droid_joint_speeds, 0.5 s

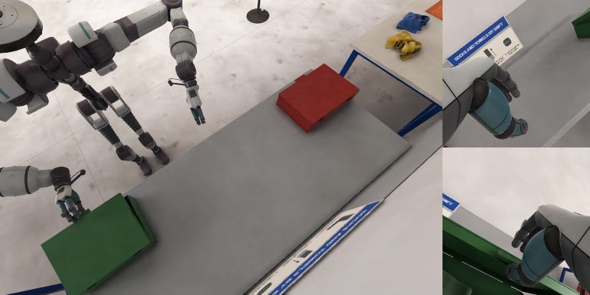R joints 95 72 -122 131 -57 -79 123, 621 -289 1015, 90 1 -43, 43 1 90, 35, tips 21 30 153, 30 86 154, 6 86 155. L joints 126 108 -118 133 58 -31 24, 519 443 1024, 30 -7 -95, -92 25 -30, 48, tips 21 -24 154, 30 -92 155, 6 -93 155. Torso joints 498. Base. Camera 1151 234 1988, -38 19 -90, 58 81 -7

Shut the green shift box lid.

[-0.13, -0.07, -0.02, -0.10, -0.19, -0.14, 0.08, 0.73, 0.000, 0.000, 0.000, 0.000, 0.000, 0.000, 0.000, 0.000, 0.000, 0.00, 0.00, 0.00, 0.00, 0.00, 0.00, 0.00, 0.59, 0.000, 0.000, 0.000, 0.000, 0.000, 0.000, 0.000, 0.000, 0.000, 0.000, 0.000, 0.000, 0.000]
